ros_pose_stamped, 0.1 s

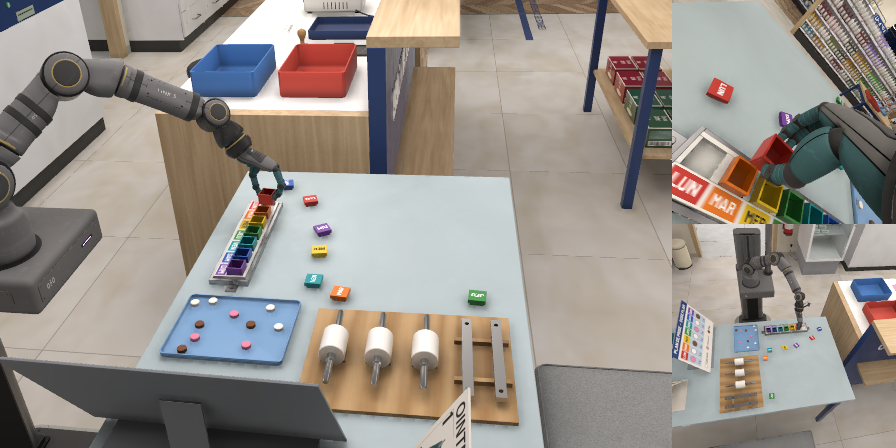R 533 320 924, 0 0 -100, 99 -13 0, 29, tips 13 18 104, 17 59 105, 3 60 105. Base. Camera 939 -1057 1682, -15 84 -51, 99 15 -5
pose: {position: {x: 0.5325, y: 0.3201, z: 0.9243}, orientation: {x: -0.750, y: -0.661, z: 0.002, w: 0.000}}
gripper: {position: 0.0289}
thumb: {thumb_x: 0.0130, thumb_y: 0.0180, thumb_z: 0.1044}
index: {index_x: 0.0174, index_y: 0.0593, index_z: 0.1052}
middle: {middle_x: 0.0029, middle_y: 0.0597, middle_z: 0.1051}
base: {forward: 0.0000, left: 0.0000, turn_left: 0.000}

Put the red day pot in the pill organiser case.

pose: {position: {x: 0.5152, y: 0.3644, z: 0.9089}, orientation: {x: -0.710, y: -0.704, z: 0.002, w: 0.000}}
gripper: {position: 0.0142}
thumb: {thumb_x: 0.0141, thumb_y: 0.0351, thumb_z: 0.1005}
index: {index_x: 0.0170, index_y: 0.0479, index_z: 0.1025}
middle: {middle_x: 0.0032, middle_y: 0.0535, middle_z: 0.1033}
base: {forward: -0.0002, left: -0.0001, turn_left: 0.000}
